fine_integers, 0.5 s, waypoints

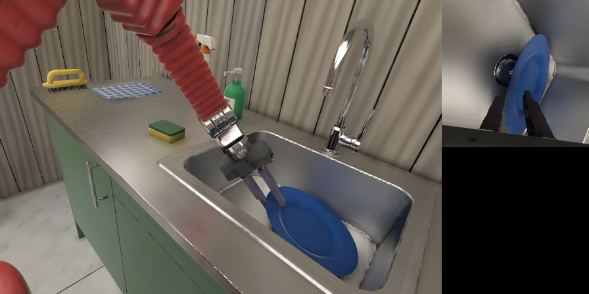R 674 -74 826, 31 -58 -76, 36 -66 66, 31. Camera 192 -282 1243, 67 57 -47, 69 -72 10
67418,-7382,82621,23625,6026,2134,3062

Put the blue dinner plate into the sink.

66642,-6195,79873,23644,6021,2132,3024
